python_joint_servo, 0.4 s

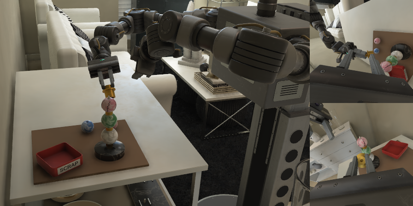R joints 82 47 -88 97 -23 29 -97, 582 -104 1013, 10 94 -34, 97 -17 -19, 22. L joints 108 30 -94 109 -37 17 165, 508 -13 1099, 4 -77 -64, 34 61 -71, 50. Torso joints 683. Base. Camera 852 989 1483, -34 -83 -43, -93 36 4
right.servo_j([1.438, 0.816, -1.538, 1.701, -0.405, 0.504, -1.687])
right.gripper.move(0.022)
left.servo_j([1.880, 0.532, -1.642, 1.906, -0.649, 0.290, 2.887])
left.gripper.move(0.050)
torso.move(0.683)
base.move(0.000, 0.000, 0.000)

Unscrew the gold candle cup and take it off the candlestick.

right.servo_j([1.056, 0.932, -1.325, 1.873, 0.091, 0.614, -1.554])
right.gripper.move(0.013)
left.servo_j([1.533, 0.652, -1.538, 2.024, -0.261, 0.134, 2.702])
torso.move(0.682)
